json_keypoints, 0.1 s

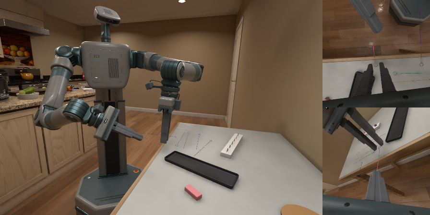R 632 140 36, 1 88 -48, 53 -41 -74, 0. L 700 229 51, -1 -9 -100, -88 48 -3, 19. Camera 1265 58 304, -94 26 -22, 26 97 2
{"right": {"points": [631.0, 35.1, 93.5, 626.9, 144.5, 43.3, 637.5, 136.3, 28.5]}, "left": {"points": [701.3, 239.5, 170.1, 682.9, 238.6, 49.9, 717.1, 219.9, 51.1]}}

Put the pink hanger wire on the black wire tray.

{"left": {"points": [702.3, 239.3, 166.8, 683.8, 238.4, 46.6, 718.0, 219.8, 47.8]}}
